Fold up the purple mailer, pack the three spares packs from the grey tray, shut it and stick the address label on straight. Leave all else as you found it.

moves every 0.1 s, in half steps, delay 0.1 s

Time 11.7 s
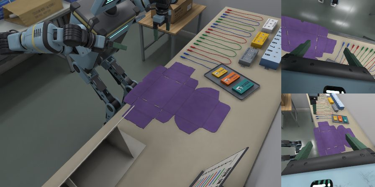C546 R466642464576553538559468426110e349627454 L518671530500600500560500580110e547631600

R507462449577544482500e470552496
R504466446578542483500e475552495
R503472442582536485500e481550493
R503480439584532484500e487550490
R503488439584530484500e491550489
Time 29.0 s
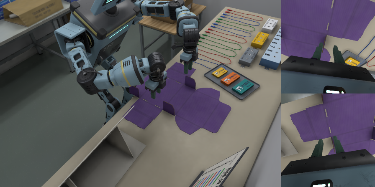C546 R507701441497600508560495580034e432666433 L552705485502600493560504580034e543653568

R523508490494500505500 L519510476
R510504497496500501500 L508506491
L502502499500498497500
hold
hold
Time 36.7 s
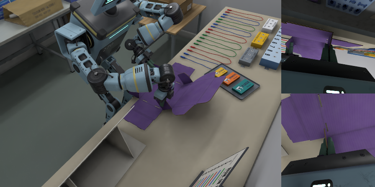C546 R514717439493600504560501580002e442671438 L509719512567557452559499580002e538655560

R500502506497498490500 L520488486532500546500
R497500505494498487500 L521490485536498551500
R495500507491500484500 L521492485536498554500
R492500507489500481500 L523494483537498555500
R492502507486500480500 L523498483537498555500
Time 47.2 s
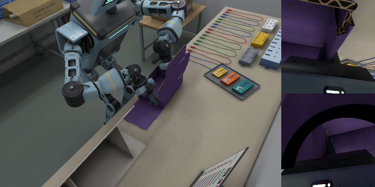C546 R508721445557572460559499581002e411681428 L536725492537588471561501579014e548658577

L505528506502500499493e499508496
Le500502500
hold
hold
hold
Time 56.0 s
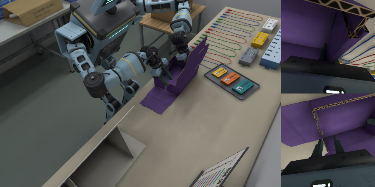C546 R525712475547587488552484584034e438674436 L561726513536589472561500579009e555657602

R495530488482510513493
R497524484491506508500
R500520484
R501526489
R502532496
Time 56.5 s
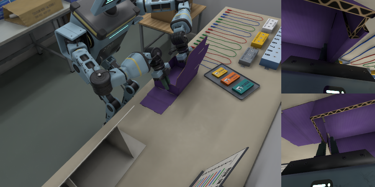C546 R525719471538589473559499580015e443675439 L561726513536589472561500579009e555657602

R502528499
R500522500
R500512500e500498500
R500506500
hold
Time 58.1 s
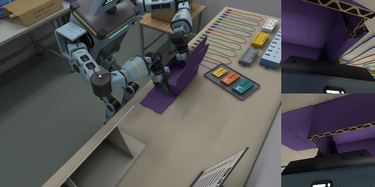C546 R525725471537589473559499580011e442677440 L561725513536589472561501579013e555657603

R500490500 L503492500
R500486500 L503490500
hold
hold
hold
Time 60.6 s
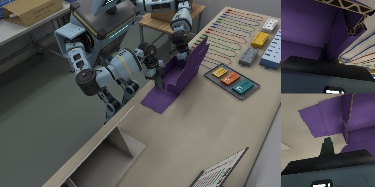C546 R510705456525595483559499580000e429668432 L562725513537588471561500579009e555657603

R440574430517500523500
R457580444515502521500
R476572465514502520500
R490558485513500518500
R497542497
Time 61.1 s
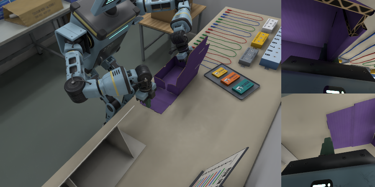C546 R496722440506600498560498580000e417675428 L562725513537588471561500579009e555656603

R500528500503500503500
R500516500
hold
hold
R508506503
R515504508
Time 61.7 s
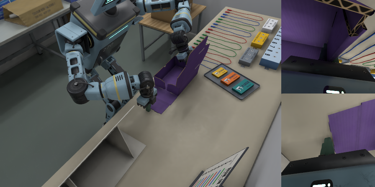C546 R495728440502600502560498580000e418677429 L562725513537588471561500579009e555656603

R519504510
R515502511 L498514501
R509496508
R509486508502498499500
R511474509503498497500e506484500
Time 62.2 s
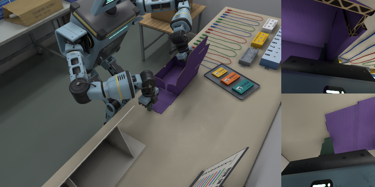C546 R497728441501600501561499580000e421677430 L562725513537588471561500579009e555656603

R512466514505500496500e502478499
R514460520506500495500e506484500
R519456526508500493500e513488502
R528454536511498491500e517488504
R530464538511498491500
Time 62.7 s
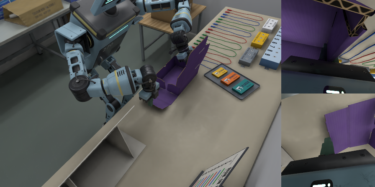C546 R499719443503600504560496580000e422673430 L562725514538588471561500580009e555656603

R502494499
R469530455
R467558452495500504500
R485566479487500509500
R507548505488500508500
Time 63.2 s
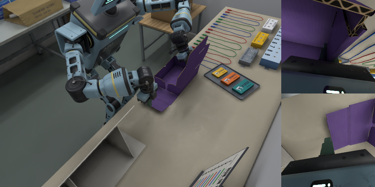C546 R496720440505600507560492580000e418674429 L562725514538588471561500580009e555656604

R517516514496500501515
R513484510505500496500
R509462508513500491530e490482495
R513446515521500485500
R521442524526500481523
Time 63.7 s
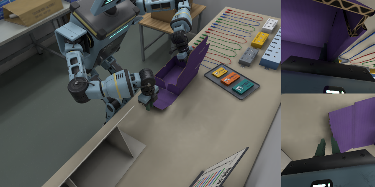C546 R497722440504600505560493580027e419675429 L562725514538588471561500580009e555656604

R525448529525500476500
R532454531522500473517
R537466534521500472500
R540476534517498470516
R543484535512498471500
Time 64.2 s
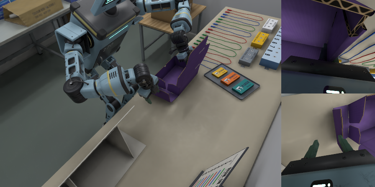C546 R504709448525593526554465576065e416675428 L562725514538588471560500580009e555656603

R547486536508498472511
R549490542502498472500
R550492546496498474495e514506504
R551496554489500481500
R552498561480502486477
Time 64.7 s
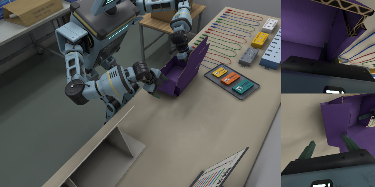C546 R516705458547583531541449575089e417678429 L562725514538588472560500580009e555656603

R548504562475506490500
R539512558473508497479
R519524550472508501500
R501542541471510506492
R491560526474512512500
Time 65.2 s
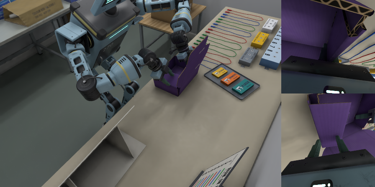C546 R527704473556583508542464583049e430676433 L562725514538588471560500580009e555656603

R489572509476514518491
R487586500480516525500
R483596499484516530488e538510523
R505504496500500500500 L503504497500500500500
R505500503512492495512
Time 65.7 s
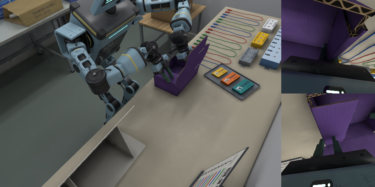C546 R527706474551583477554490583022e441671438 L562725514537588471561500579009e555657603

hold
hold
hold
R491508508520494502516
R484514519534488500500
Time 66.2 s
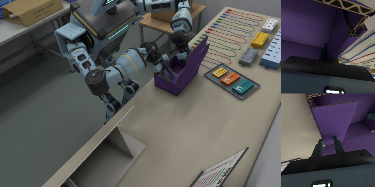C546 R528706475554583483551485585034e439672437 L562725514537588471561500579009e555656604

R489520518527490501500
R498526510511496504494
R502532506492504509500
R504542505480510514488
R503548500477514517500
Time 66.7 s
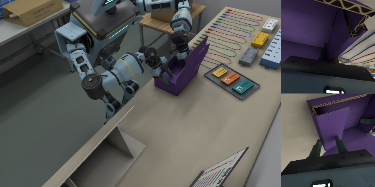C546 R526710477552585497548474584045e436676435 L562725514537588471561500579009e555656604

R502558496477514520482
R498572491479514521500
R497586484480512523477
R505504496500500500500 L506504498
hold
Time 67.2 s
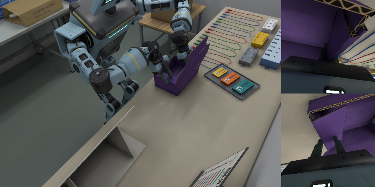C546 R526710477545586477558491581037e444673440 L562725514537588471561500579009e555657603

hold
R504514505497500505511
hold
R503510500
hold
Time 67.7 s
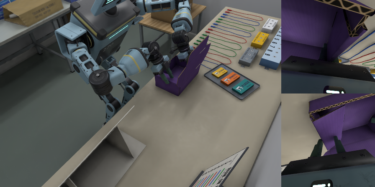C546 R527710477546586480557488581038e442674439 L563725514537588471561500579009e555657604

hold
hold
hold
R497502500507490496508
R496502501516482491500
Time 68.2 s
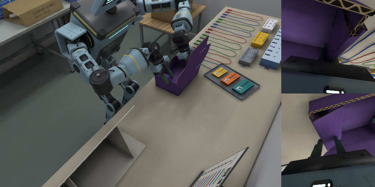C546 R526710477546586480557489581038e443674439 L563725514537588471561500579009e555657604

R496504498519484489500
R496504495516488489500
R497504497510492494500
Re490496495
R500502500
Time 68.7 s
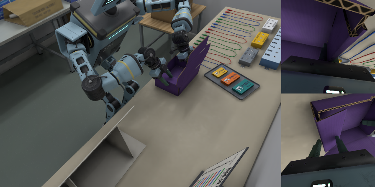C546 R525710477555584497545473585046e433679435 L563725514537588471561500579009e555657604

hold
hold
hold
R502510499492506507500
R503518500486512512497
R503524497483514514500
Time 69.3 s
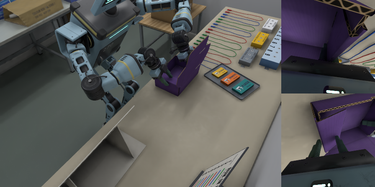C546 R525711477553584495547475585046e434677435 L563725514537588471561500579009e555656604

R500528494480512514490
R498530491480512514495
R496528493482512513493
R496526493488508510492
R497522490491506508488
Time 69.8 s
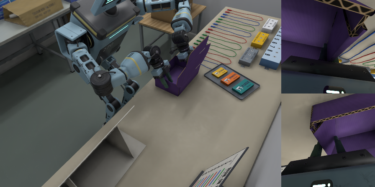C546 R525718476541588476558495581032e444676440 L563725514537588471561501579009e555656604

R498522483
R502524477498502501488
R503532482
R502538490
R500532494498500501500
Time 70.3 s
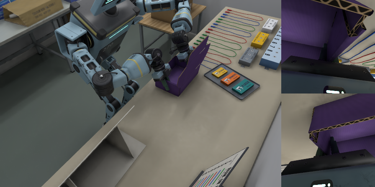C546 R525723473538588472560499580016e444678441 L563725514537588471561500579009e555656604

R499532496
hold
R502502499500500500497 L502502499500500500500
R503500497499500498496
hold
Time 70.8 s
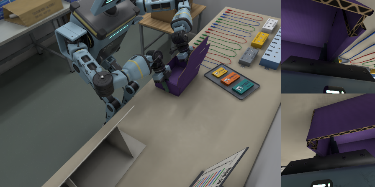C546 R525725473536589473561500580014e445679441 L563725514537588471561500580009e555656603

hold
hold
R502518499
R502530499497500497500
R502534499497500497503
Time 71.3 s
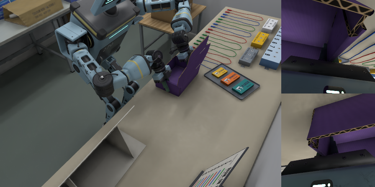C546 R526724473537589472561499580013e444679441 L563725514537588471560500580009e555656604

R500532497497498500493
R500530497497500500491
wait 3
R503530500
R503532500
R503532500495500497505
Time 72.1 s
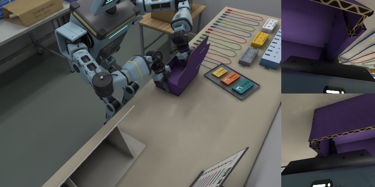C546 R525725472537589473560499580009e444680441 L563725514538588471560500580009e555657603

R503530500
R503522500
R503512500496500495497
R503510500
hold
